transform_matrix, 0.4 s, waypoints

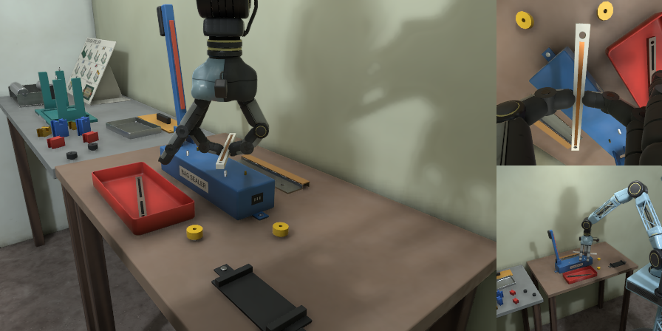R 703 43 115, 0 0 -100, -53 85 0, 8, tips 0 -18 157, 30 107 171, 0 13 159, -30 107 171. Camera 171 -388 355, 76 54 -36, 58 -81 1
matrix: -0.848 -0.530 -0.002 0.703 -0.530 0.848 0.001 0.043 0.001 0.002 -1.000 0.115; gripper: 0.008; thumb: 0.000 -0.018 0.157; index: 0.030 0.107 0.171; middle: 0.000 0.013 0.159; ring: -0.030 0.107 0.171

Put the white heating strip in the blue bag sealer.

matrix: -0.342 -0.940 0.002 0.749 -0.940 0.342 0.004 0.100 -0.005 0.000 -1.000 0.099; gripper: 0.000; thumb: 0.000 -0.006 0.151; index: 0.030 0.109 0.170; middle: 0.000 -0.006 0.148; ring: -0.030 0.108 0.170
